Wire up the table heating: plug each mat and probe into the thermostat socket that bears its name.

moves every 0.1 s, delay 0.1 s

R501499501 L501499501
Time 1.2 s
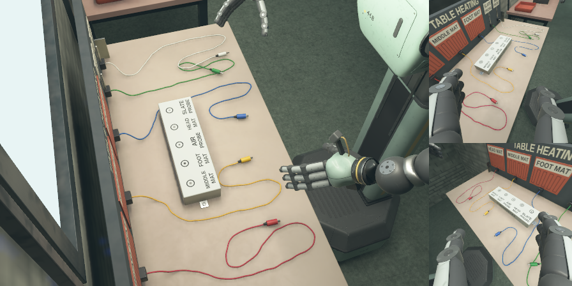C555 R517726515471562427409505541126t500425645i523574647m500574647r477574647e580670630 L555728393443562553574511567126t500576645i523426647m500426647r477426647e668704355

B504499500
B515496500
L500500500 B529492500
R496502500 B541489500
B548487500
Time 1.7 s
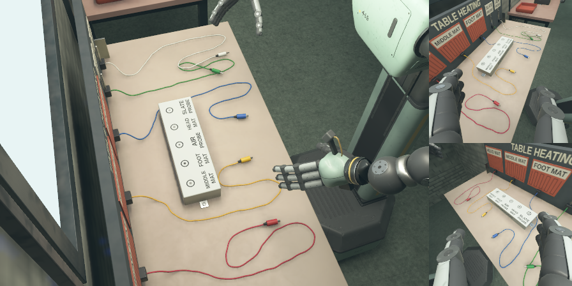C555 R510726514470562427409505541126t500425645i523574647m500574647r477574647e574670630 L549728392442562553574511567126t500576645i523426647m500426647r477426647e662703355

B551485500
B548486501
B541489501
B530492500
B516495500
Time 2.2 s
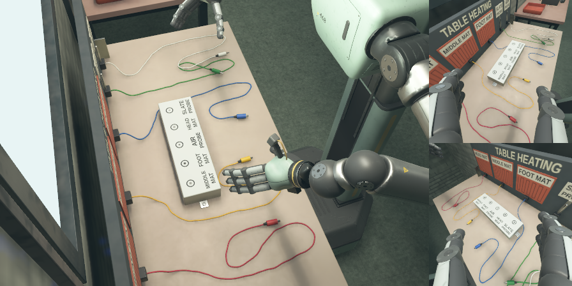C555 R483727512471562427409506540126t500425645i523574647m500574647r477574647e548670628 L522729390443563553574510567126t500576645i523426647m500426647r477426647e636704353

hold
hold
hold
hold
hold
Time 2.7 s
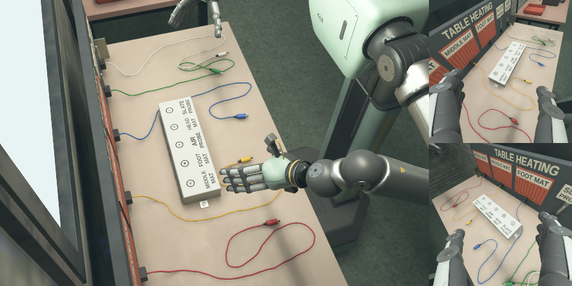C555 R481726512471562427409505540126t500425645i523574647m500574647r477574647e544669628 L520728390443562553574511567126t500576645i523426647m500426647r477426647e632704353

hold
hold
hold
hold
hold
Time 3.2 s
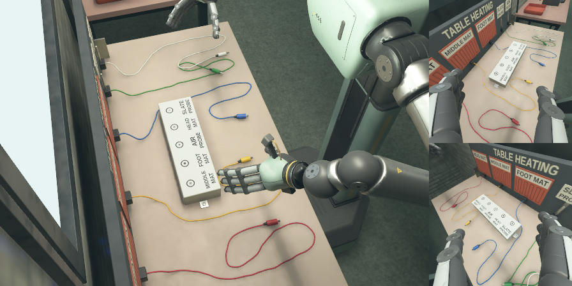C555 R480726512471562427409505540126t500425645i523574647m500574647r477574647e543670628 L519728390443562553574511567126t500576645i523426647m500426647r477426647e632704353

Ri500502499r500502499
Ri500510496r500510496
Ri500517491r500517491
Ri500516491r500516491
Ri500516490r500516490
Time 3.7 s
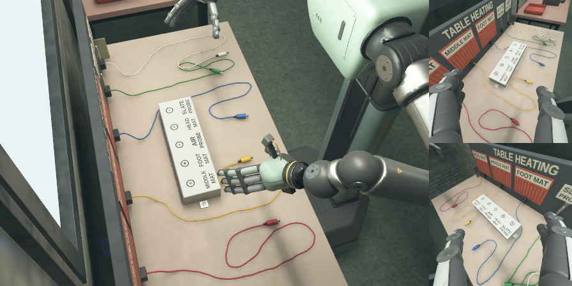C555 R480727512471562427409505541126t500425645i523585642m500574647r477585642e543670628 L519728390443562553574511567126t500576645i523426647m500426647r477426647e632704353

Ri500515489r500515489
hold
hold
hold
Li500498499r500498499
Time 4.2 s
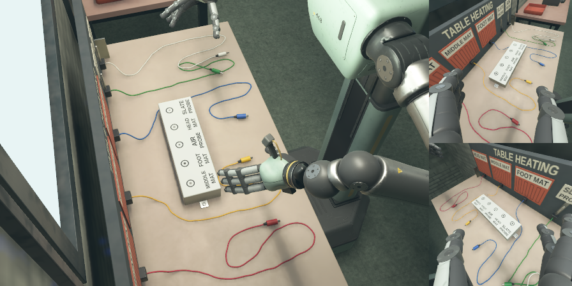C555 R480726512471562427409505541126t500424645i523602629m500574647r477602629e543670627 L519728390443562553574511567126t500576645i523426647m500426647r477426647e632704353

Li500491496r500491496
Li500483491r500483491
Li500481489r500481489
Li500480487r500480487
Li500486490r500486490
hold
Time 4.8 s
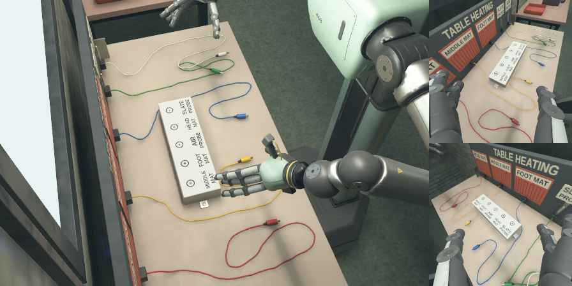C555 R480726512471562427409505541126t500424645i523602629m500574647r477602629e543670628 L519728390443562553574511567126t500576645i523406636m500426647r477406636e632704353

hold
Li500498498r500498498
R501499501500501499500t500503500m500497500 L501499501500501500500t500496500i500498498m500504500r500498498
R502499500499502497500t500507500m500493500 L502500501500502501500t500493500m500507500
R503500499496504492500t500510500m500490500 L503501502501505502500t500490500m500510500
R505501498493509485500t500511500m500490500 L504502503503511503500t500490500m500510500
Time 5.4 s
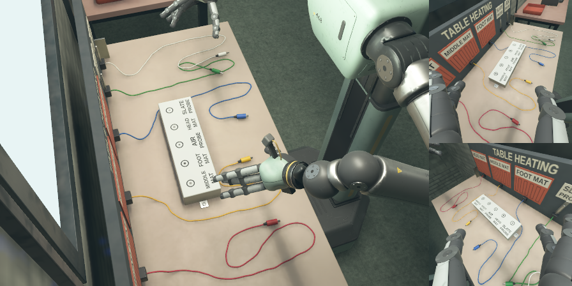C555 R480726512471562427409507542125t500427645i523602629m500570647r477602629e543670628 L519728390443562554575511566125t500572645i523400632m500430647r477400632e632703353

R506501497492511481500t500510499m500490499 L504502504503514504500t500491500m500510500
R506501497492511481500t500508500m500490500 L503502504502512504500t500492500m500511500
R505501498493510483500t500506500m500489500 L503503504502511503500t500494500m500511500
R505500499494509484500t500506500m500489500 L504503503502511503500t500494500m500511500e495479497
R505501498494509483500t500506499m500489498 L505503502502511504500t500494499m500511498e489502497
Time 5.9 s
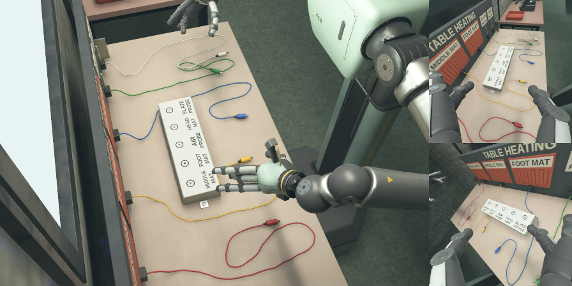C555 R483727510477560423426540554096t500441645i523602629m500554647r477602629e543671628 L520730392453556568586513549096t500560646i523400632m500446647r477400632e631695351

R506502497493510481500t500507500m500489494 L504505503502512504500t500493499m500511493e481520498
R506503497493510479500t500508500m500489490 L504507505501514504500t500492499m500511489e477521499
R507504496493512474500t500509500m500489487 L504508506501516505500t500491500m500511487e472520499
R509505495493513470500t500509496m500490489 L505510507500519506500t500491497m500510490e467515499
R510506495493514467500t500509493m500490493 L505512508500521506500t500491494m500510494e463507499
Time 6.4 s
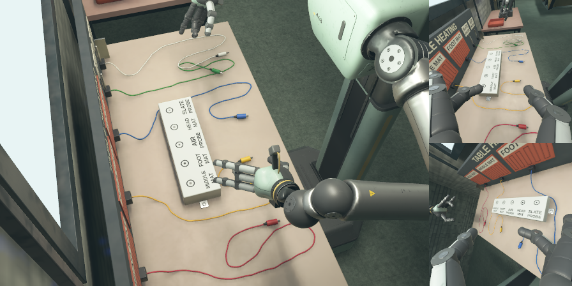C555 R486729508485558420459570558068t500450645i523602629m500536637r477602629e541674628 L522733394467550580594519527068t500550645i523400632m500464637r477400632e621701350

R509507495494513467500t500509490m500490497 L504511508499520506500t500491491m500510498e463499498
R509507495496511469500t500509488m500494499 L504511507498519506500t500491488m500506499e468489499
R509507495498510472500t500510489m500495500 L504510506498517505500t500490489m500505500e472480499
R509507496499510473500t500509493m500496500 L504510505498516505500t500490492m500504500e473475499
R509508496500509473500t500508497 L504511506497516505500t500492496e472476501
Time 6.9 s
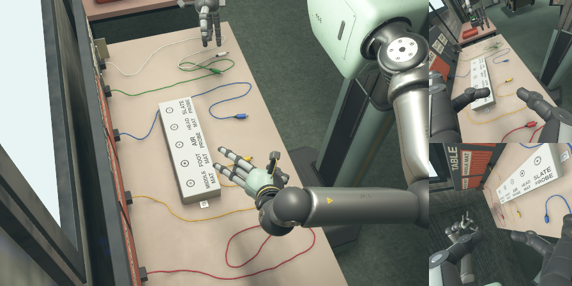C555 R490733505500555417519582554041t500465632i523602629m500524630r477602629e537682627 L524739398491549587595530492041t500535633i523400632m500476631r477400632e605698349

R509509495501509472500t500507499 L504513506496516504500t500493499e469476502
R509511494503509470500t500506500 L504515506495518504500t500494501e464475505
R511513493505510467500t500503500m500499500 L504516507494520505500t500497500m500501499e462474508
R511514493507510466500t500504499i500498502m500495498r500498502 L504517508493520505500t500496499i500498499m500505498r500498499e463476512
R511514493509510466500t500501500i500501500m500500501r500501500 L504518507492520504500t500499500i500497497m500501500r500497497e462478514
